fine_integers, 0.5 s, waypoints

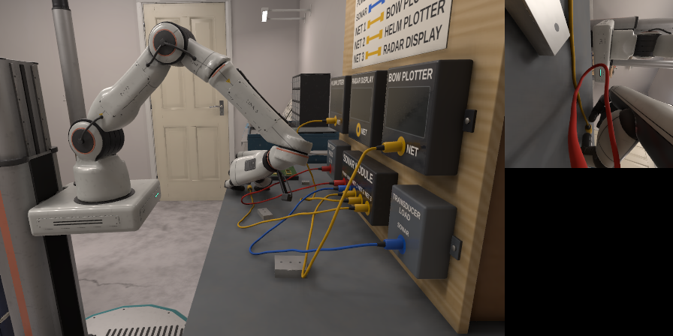R 490 70 856, 11 80 -58, -99 14 0, 14, tips 23 41 154, 24 92 157, 9 61 105, -14 57 94, -31 55 84. Base. Camera 448 -959 1175, 5 97 -23, 100 -5 -1
49028,6969,85603,-15163,17463,7778,1401,2341,4147,15439,2445,9224,15680,918,6132,10475,-1379,5720,9409,-3064,5526,8434,0,0,0

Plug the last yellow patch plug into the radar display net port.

48981,6984,85551,-15174,17492,7785,500,2428,4669,15479,2582,8317,15658,915,6163,10439,-1382,5726,9413,-3038,5518,8434,-3,-2,1
